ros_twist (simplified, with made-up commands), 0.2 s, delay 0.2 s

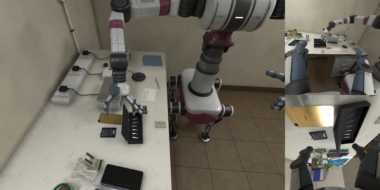R 557 -540 103, 50 4 -87, -3 100 2, 109, tips 0 -65 146, 23 102 130, 0 62 147, -23 99 132. L 558 49 305, -22 -97 -9, -97 21 12, 126, tips 0 76 145, 23 -74 147, 0 -74 147, -23 -74 147. Camera 1028 -404 701, -70 -5 -71, -7 100 1

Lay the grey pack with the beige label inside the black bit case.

right_twist: {linear: {x: -0.015, y: 0.159, z: 0.107}, angular: {x: 0.26, y: 0.30, z: -1.05}}
right_gripper: {position: 0.082}
right_thumb: {thumb_x: 0.000, thumb_y: 0.021, thumb_z: 0.001}
right_index: {index_x: 0.000, index_y: 0.000, index_z: 0.000}
right_middle: {middle_x: 0.000, middle_y: -0.039, middle_z: -0.008}
right_ring: {ring_x: 0.000, ring_y: 0.000, ring_z: 0.000}
left_twist: {linear: {x: 0.000, y: 0.000, z: 0.000}, angular: {x: 0.00, y: 0.00, z: 0.00}}
left_gripper: {position: 0.126}
left_thumb: {thumb_x: 0.000, thumb_y: 0.000, thumb_z: 0.000}
left_index: {index_x: 0.000, index_y: 0.000, index_z: 0.000}
left_middle: {middle_x: 0.000, middle_y: 0.000, middle_z: 0.000}
left_ring: {ring_x: 0.000, ring_y: 0.000, ring_z: 0.000}
